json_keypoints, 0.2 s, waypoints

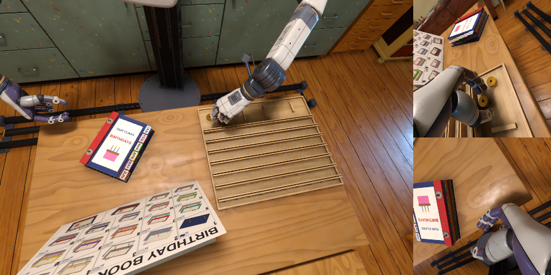R 539 -181 101, -34 84 -43, 45 -25 -85, 36, tips 15 22 125, 24 73 126, 6 72 125, -10 40 67, -21 39 60. L 448 339 47, 0 0 -100, -47 88 0, 37, tips 15 -21 124, 23 -73 125, 6 -72 125, -10 -40 66, -21 -39 59. Base. Camera 815 269 656, -40 3 -92, -11 99 8
{"right": {"points": [580.6, -281.0, 152.9, 526.6, -173.8, 125.2, 551.9, -187.8, 77.6], "thumb": [15.1, 21.7, 124.6], "index": [23.5, 72.5, 125.8], "middle": [6.4, 72.3, 125.0], "ring": [-9.7, 40.3, 66.6], "little": [-21.4, 39.1, 59.9]}, "left": {"points": [448.6, 339.4, 166.7, 435.0, 364.5, 46.8, 461.7, 314.5, 46.7], "thumb": [15.0, -20.9, 124.4], "index": [23.3, -72.6, 125.4], "middle": [6.4, -72.3, 125.4], "ring": [-9.7, -40.1, 65.7], "little": [-21.2, -39.3, 59.2]}, "base": [0.0, 0.0, 0.000]}

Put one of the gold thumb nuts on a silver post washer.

{"right": {"points": [580.6, -281.1, 152.8, 526.7, -173.9, 125.2, 552.0, -187.9, 77.5], "thumb": [15.3, 21.5, 124.7], "index": [23.3, 72.0, 125.2], "middle": [6.4, 72.0, 125.4], "little": [-21.1, 39.8, 59.5]}, "left": {"points": [463.6, 337.8, 167.2, 450.6, 363.2, 47.3, 476.6, 313.2, 47.1], "thumb": [15.2, -20.8, 124.4], "index": [23.3, -72.7, 125.4], "middle": [6.3, -72.4, 125.4], "ring": [-9.7, -40.0, 65.7], "little": [-21.0, -39.3, 59.1]}}
